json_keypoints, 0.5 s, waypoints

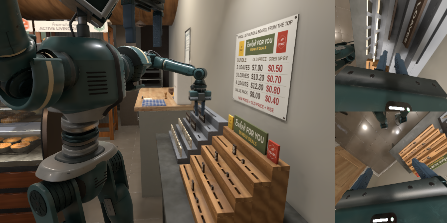R 301 -81 1343, 0 0 -100, 0 100 0, 110. L 252 551 1028, 1 0 -100, 87 50 1, 22. Base. Camera 571 -542 1288, -41 89 -22, 91 42 0
{"right": {"points": [300.8, -81.2, 1462.8, 300.7, -146.0, 1342.7, 300.8, -16.0, 1342.9]}, "left": {"points": [250.5, 551.6, 1148.4, 269.7, 561.7, 1028.6, 233.4, 540.9, 1028.3]}, "base": [0.0, 0.0, 0.000]}

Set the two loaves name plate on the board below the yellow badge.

{"right": {"points": [301.1, -81.2, 1462.8, 301.0, -146.1, 1342.7, 301.1, -16.1, 1342.9]}, "left": {"points": [194.8, 621.2, 1112.2, 213.9, 631.2, 992.3, 177.6, 610.4, 992.1]}}
